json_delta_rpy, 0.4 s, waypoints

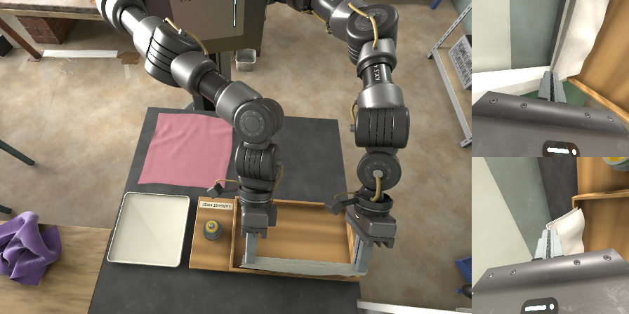R 809 -30 144, 74 -21 -64, -62 17 -77, 4. L 873 191 143, 74 -22 -64, -62 18 -77, 3. Camera 859 -79 718, -44 11 -89, 21 98 1

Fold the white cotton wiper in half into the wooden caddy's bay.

{"right": {"position": {"x": -1.5, "y": -1.1, "z": -2.7}, "rotation": {"roll": 0.3, "pitch": 0.8, "yaw": -0.2}, "grip": 0.05}, "left": {"position": {"x": -0.8, "y": 0.7, "z": -1.2}, "rotation": {"roll": 0.3, "pitch": 0.5, "yaw": 0.4}, "grip": 0.00}}
